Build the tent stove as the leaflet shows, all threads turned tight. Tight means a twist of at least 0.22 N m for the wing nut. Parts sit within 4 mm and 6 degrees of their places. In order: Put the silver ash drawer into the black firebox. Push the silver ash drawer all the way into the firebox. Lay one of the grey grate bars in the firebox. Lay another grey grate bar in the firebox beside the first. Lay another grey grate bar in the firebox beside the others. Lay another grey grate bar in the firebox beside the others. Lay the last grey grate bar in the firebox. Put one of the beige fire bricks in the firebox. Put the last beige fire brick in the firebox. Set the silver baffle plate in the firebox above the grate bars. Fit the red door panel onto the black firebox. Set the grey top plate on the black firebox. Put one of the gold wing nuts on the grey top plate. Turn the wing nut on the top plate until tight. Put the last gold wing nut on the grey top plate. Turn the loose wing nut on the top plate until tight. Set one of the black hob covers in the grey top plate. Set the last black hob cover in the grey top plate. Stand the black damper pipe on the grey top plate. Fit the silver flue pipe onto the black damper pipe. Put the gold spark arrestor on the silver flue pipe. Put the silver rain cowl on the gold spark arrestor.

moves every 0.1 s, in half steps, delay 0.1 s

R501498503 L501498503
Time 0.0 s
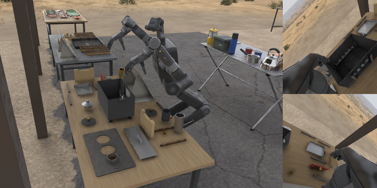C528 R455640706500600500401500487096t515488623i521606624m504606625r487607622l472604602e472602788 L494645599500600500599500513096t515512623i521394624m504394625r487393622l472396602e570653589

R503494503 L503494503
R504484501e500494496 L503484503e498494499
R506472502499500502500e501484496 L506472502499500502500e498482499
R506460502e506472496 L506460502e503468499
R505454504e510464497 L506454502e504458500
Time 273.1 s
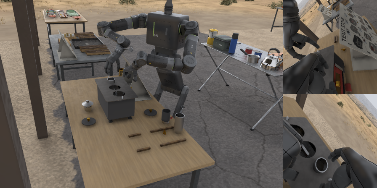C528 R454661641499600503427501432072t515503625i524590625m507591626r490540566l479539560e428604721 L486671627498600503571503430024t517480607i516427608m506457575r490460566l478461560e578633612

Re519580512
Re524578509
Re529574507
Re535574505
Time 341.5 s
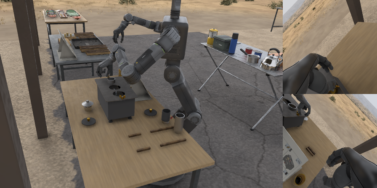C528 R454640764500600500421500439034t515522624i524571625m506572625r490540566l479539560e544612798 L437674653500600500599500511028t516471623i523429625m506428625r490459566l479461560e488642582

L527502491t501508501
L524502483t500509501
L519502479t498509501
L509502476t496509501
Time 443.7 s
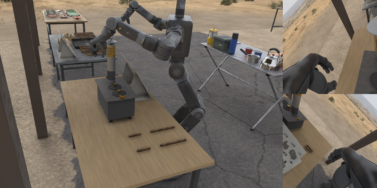C528 R465615781500600500421500439070t515504624i524590626m506589626r490540566l479540559e545608814 L439615588500600500595500469028t515474624i524432625m506432625r490460566l479461559e529591549

done
